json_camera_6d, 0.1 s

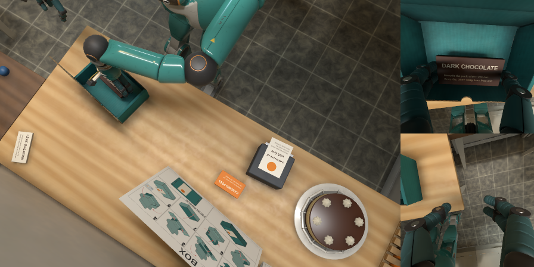R -495 -416 1075, -9 34 94, -77 -62 15, 60, tips 0 -39 145, 12 38 146, -12 38 146. L -299 -184 1115, -3 24 97, -73 -67 14, 115, tips 0 72 146, 12 -61 147, -12 -61 147. Base. Camera 1105, -1 -21 -98
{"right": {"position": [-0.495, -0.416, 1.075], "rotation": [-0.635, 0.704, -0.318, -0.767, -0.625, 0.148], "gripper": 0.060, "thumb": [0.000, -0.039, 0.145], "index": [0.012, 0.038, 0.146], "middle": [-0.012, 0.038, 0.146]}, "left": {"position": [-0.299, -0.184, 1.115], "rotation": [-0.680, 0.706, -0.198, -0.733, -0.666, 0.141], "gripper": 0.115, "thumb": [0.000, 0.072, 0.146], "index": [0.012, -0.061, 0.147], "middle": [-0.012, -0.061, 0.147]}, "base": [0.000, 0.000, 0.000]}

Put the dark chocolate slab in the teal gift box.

{"right": {"position": [-0.495, -0.416, 1.074], "rotation": [-0.635, 0.703, -0.320, -0.767, -0.625, 0.148], "gripper": 0.060, "thumb": [0.000, -0.039, 0.145], "index": [0.012, 0.038, 0.146], "middle": [-0.012, 0.038, 0.146]}, "left": {"position": [-0.298, -0.178, 1.143], "rotation": [-0.680, 0.705, -0.201, -0.733, -0.666, 0.140], "gripper": 0.100, "thumb": [0.000, 0.057, 0.150], "index": [0.012, -0.049, 0.148], "middle": [-0.012, -0.051, 0.148]}, "base": [0.000, 0.000, 0.000]}
